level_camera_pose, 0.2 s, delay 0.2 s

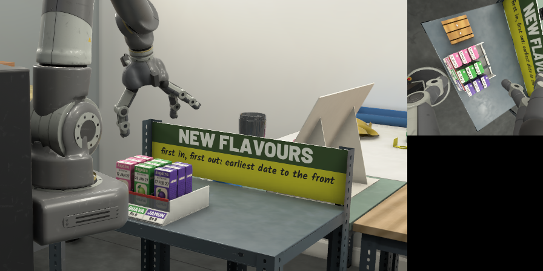R -131 309 1726, 9 94 33, 83 -26 50, 121, tips 0 -73 176, 30 124 157, 0 71 178, -30 125 157. Base. Camera 560, 1 20 98, 100 -3 0
R467577682509594533583474550121t500500500i500500500m500500500r500500500 B500500500

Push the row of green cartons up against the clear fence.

R468583683506597523575480563122t500499500m500501500r500499501
